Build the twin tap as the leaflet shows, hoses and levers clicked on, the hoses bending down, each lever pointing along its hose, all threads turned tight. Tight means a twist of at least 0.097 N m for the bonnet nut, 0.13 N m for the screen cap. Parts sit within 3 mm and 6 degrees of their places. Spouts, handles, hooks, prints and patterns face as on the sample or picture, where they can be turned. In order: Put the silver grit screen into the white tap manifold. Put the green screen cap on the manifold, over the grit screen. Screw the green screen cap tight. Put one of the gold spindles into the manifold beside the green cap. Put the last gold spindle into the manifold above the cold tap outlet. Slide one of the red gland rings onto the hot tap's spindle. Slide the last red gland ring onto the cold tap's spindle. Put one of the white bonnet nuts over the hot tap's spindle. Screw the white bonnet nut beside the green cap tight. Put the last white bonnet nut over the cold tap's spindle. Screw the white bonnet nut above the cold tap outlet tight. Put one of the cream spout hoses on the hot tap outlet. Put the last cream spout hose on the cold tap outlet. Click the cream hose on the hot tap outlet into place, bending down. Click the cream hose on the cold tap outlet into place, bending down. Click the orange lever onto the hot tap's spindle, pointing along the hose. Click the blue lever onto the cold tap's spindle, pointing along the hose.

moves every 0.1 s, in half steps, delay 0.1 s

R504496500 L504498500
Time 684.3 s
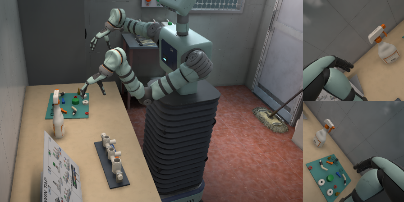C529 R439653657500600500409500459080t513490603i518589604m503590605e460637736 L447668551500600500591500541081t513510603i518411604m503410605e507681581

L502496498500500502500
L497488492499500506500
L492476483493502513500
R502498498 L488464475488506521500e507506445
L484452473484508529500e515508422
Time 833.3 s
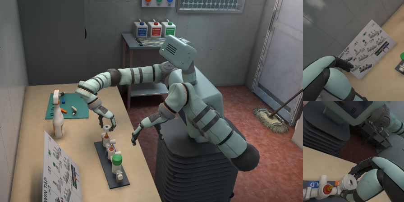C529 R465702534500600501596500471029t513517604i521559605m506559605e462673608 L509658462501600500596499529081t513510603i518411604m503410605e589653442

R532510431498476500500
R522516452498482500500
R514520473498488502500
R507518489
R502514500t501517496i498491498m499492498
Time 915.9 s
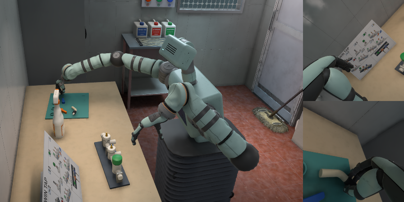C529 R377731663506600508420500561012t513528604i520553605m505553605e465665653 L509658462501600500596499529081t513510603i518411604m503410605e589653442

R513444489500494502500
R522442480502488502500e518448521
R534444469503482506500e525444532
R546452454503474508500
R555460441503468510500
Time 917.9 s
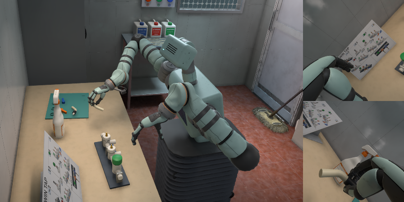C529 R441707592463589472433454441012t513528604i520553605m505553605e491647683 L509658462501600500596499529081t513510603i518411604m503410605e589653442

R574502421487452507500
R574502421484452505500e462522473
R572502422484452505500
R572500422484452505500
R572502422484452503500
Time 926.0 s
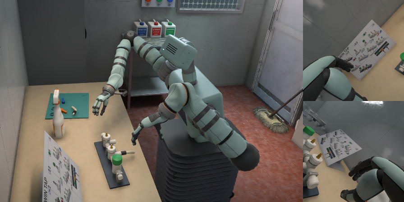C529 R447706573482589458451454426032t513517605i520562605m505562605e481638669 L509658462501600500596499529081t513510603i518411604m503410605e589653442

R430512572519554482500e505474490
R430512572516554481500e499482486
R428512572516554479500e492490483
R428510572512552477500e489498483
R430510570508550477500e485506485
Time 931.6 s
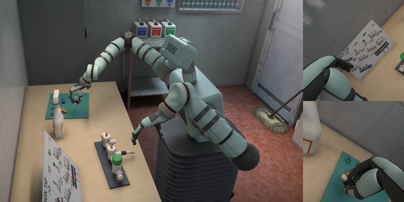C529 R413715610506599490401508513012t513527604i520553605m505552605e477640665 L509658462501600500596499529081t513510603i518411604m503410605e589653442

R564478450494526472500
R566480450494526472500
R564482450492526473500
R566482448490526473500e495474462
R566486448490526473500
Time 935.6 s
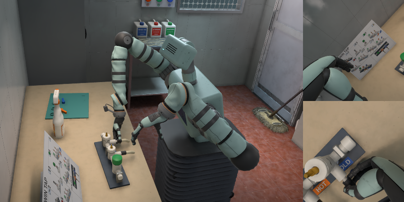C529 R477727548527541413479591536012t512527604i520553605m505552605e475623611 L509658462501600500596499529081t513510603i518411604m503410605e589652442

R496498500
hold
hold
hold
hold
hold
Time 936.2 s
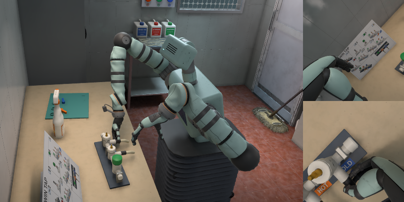C529 R476727547527541413479591537012t513527604i519553605m505552605e473625613 L509658462501600500596499529081t513510603i518411604m503410605e589653442

hold
R504498502
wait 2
Rt501513496i500493498m500494498
Rt500504499i500498499m500498499
Rt500499500i500501500m500501500
Rt500499500i499501500m500501500
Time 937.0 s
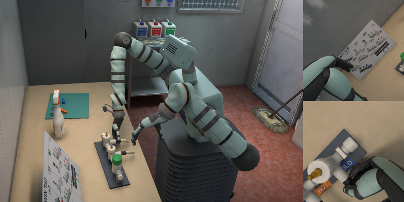C529 R476727547527541413479591537013t513527605i520553605m505553605e474624613 L509658462501600500596499529081t513510603i518411604m503410605e589653442

Rt500498500i499502500m500502500
Rt500498500i500502500m500502500
Rt500493500i500506500m500506500
Ri501505500m500506500
hold
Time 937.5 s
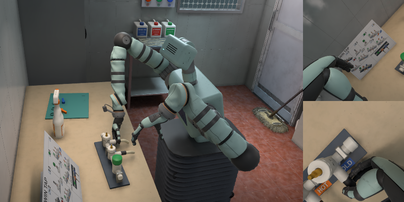C529 R476727547527541413479591536021t513523605i519557605m505556605e474624613 L509658462501600500596499529081t513510603i518411604m503410605e589653442

hold
hold
hold
R503496506
R501494512
R500488522
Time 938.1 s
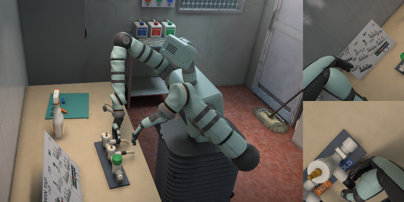C529 R476727547527541413479591537030t513518605i520561605m505561605e474624613 L509658462501600500596499529081t513510603i518411604m503410605e589653442

R501480530e493502555
R501466532e499496564
R502452528e506490572
R508438519
R509430513
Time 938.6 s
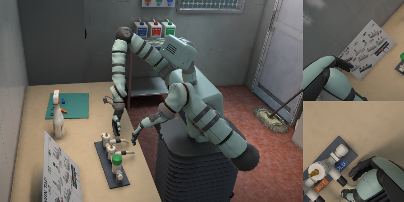C529 R476718554527541413479591536030t513518605i520561605m505561605e474622628 L509658462501600500596499529081t513510603i518411604m503410605e589653442

R509432507
R508440503
R506458501
R504472502
R502486502
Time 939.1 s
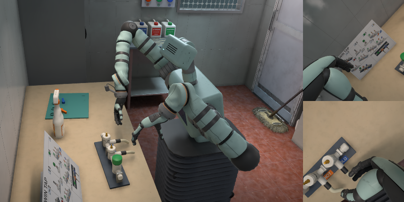C529 R477704556527542413478591537030t513518605i520561605m505561605e479618641 L509658462501600500596499529081t513510603i518411604m503410605e589653442

hold
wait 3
R500496502
hold
R500498502
hold
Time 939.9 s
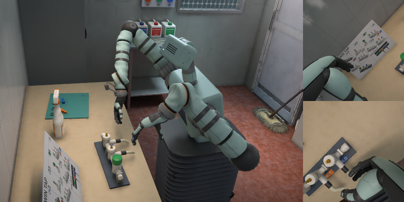C529 R477703556527541413479591536030t513518605i520561605m505561605e480618643 L509658462501600500596499529081t513510603i518411604m503410605e589653442

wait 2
Rt500497500i500504501m500496498
Rt500488501i498514502m499486489
Rt500479500i496522500m499480476
Rt500476498i494522497m500481464
Rt500482498i495515497
Ri498507498m500497484
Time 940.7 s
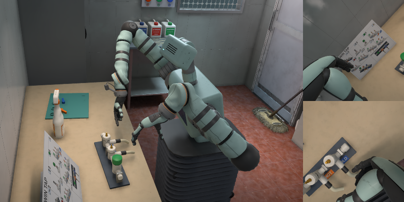C529 R477703556527541413479591536048t513499605i516582606m504539580e480618643 L509658462501600500596499529081t513510603i518411604m503410605e589653442

Ri499502499m501499495
Rm501500496
hold
hold
hold
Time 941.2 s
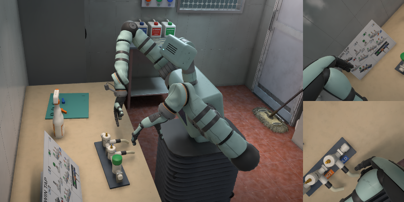C529 R477703556527541413479591536060t513490603i513589603m505536562e480618643 L509658462501600500596499529081t513510603i518411604m503410605e589653442

hold
Li499500500m500508500
Li497500500m500529494
Li496500500m501546476
Li496500500m502541464
Lm503522468
hold
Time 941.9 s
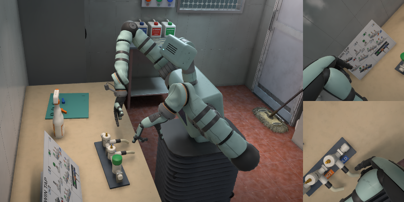C529 R477703556527541413479591536060t513490603i513589603m505536562e480618643 L509658462501600500596499529064t513510603i514411604m504456583e589653442

hold
Lm500501495
hold
hold
hold
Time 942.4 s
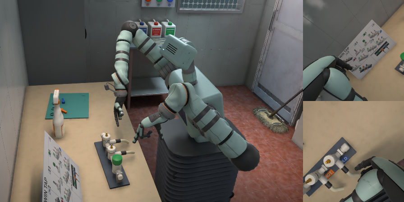C529 R477703556527541413479591536060t513490603i513589603m505536562e480618643 L509658462501600500596499529060t513511603i513412604m505464563e589653442

hold
L502498500502500500500
L503502492504500500500
L502508482508502499500e502518496
L500516476512504497500e495528492
L498524472516508497500e493540491
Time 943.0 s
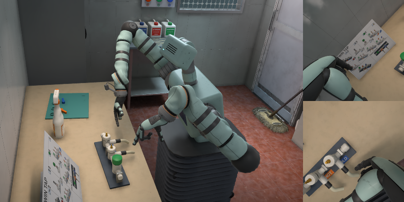C529 R477703556527541413479591536060t513490603i513589603m505536562e480618643 L509659460501600504596498528060t513511603i513412604m505464562e589655442

L493532470522512498500e489552489
Re494508503 L486542473526516498500e479558490
Re494508503 L474550482526522498500e467562489
L461558495528528498500e453566492
L445562513530534499500e431564494
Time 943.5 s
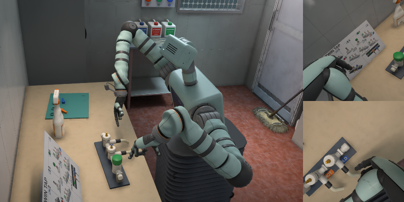C529 R477703555527541413479591537060t513490603i513589603m505536562e479619643 L506670453506597525599491513060t513511603i513412604m505464562e585670439

L433564534528542500500e416564499
L421562557526548500500e398558507
L412552580522554502500e385542516
L412544602516558503500e378528524
L415532616510558503500e374510533
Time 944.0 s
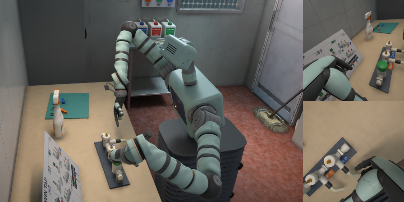C529 R477703555527542413479591537060t513490603i513589603m505536562e479619643 L486687464523587543595491469060t513511603i513412604m505464562e561685440

L424522623504558504500e375494543
L436516622498556504500e384480548
L450508615492552505500e396466551
L461504606488546505500e408462554
L472500591486540505500e422460555
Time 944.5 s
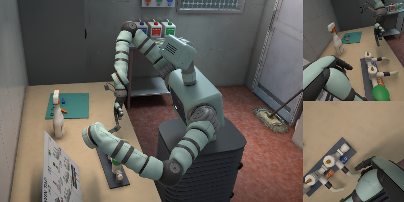C529 R477703556527541413479591537060t513490603i513589603m505536562e479618643 L467694495542587527564493424060t513511603i513412604m505464562e528681451

L480498574486534505500e438460549
L485498557488526505500e451464542
L489498541490520503500e465472533
L494496525492512503500e476480524
L499496512496506502500e489492513
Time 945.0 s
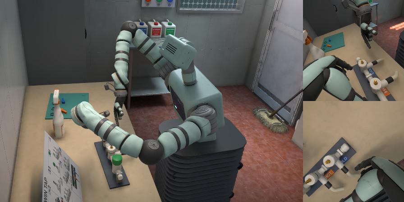C529 R477703556527541413479591536060t513490603i513589603m505536562e479619643 L460695513544590503538484409060t513511603i513412604m505464562e513670463

hold
hold
hold
hold
hold
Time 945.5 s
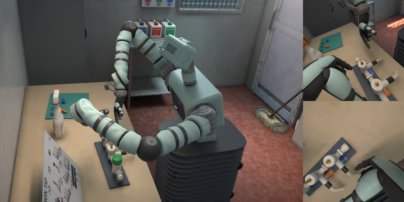C529 R477703556527541413479591536060t513490603i513589603m505536562e479618643 L460695515544590500536483408060t513511603i513412604m505464562e512669464

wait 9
R502496500500494500500t500501501i500499501 L502502502t500496501i500504501
R504496498502490502500t500503501i500497501 L502510502t500490501i500508501
R503498494504482504500 L504520500t500488501i500512501
R503498490506474503500t500503501i500494501 L504528500t500487500i500508499
R503496486508464505500t500505501 L504538502t500489500
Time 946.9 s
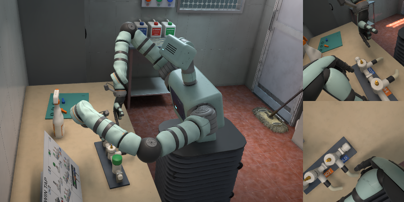C529 R477703555534543416475590536056t513492604i513586605m505536562e478621643 L460698515544590500536483408046t513502605i513422607m505464562e512671463

R504496482509456507500t500503501i500494501 L506548501t500488500i500505499
R506496477509450509500t500509502i500489502m500500498 L506556501t500488500i500510500
R506494475511446511500t500503499i500495500m500500501 L506560501t500490500i500512500
R506494475509444513500t500507499i500498499m500500501 L508558503t500491500i500512500
R508496475507444513500t500506499i500498499 L510554503t500491500i500511500
